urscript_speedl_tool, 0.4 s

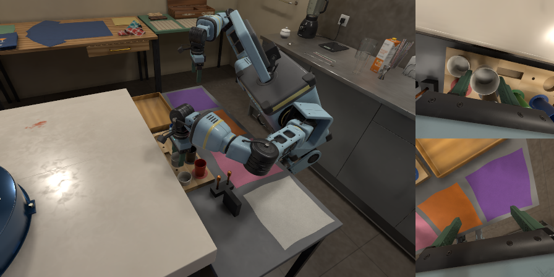R -21 596 1227, 0 100 0, -27 0 96, 110. L -72 714 706, -8 100 -6, -48 1 88, 56. Base. Camera 1604, 5 65 76, 100 -7 0

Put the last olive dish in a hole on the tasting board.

speedl(in_tool([0.000, 0.000, 0.000, 0.00, 0.00, 0.00]), a=5) # right
rq_move(0) # right
speedl(in_tool([0.001, 0.146, 0.008, 0.00, 0.00, 0.00]), a=5) # left
rq_move(139) # left
set_base([0.000, 0.000, 0.000])
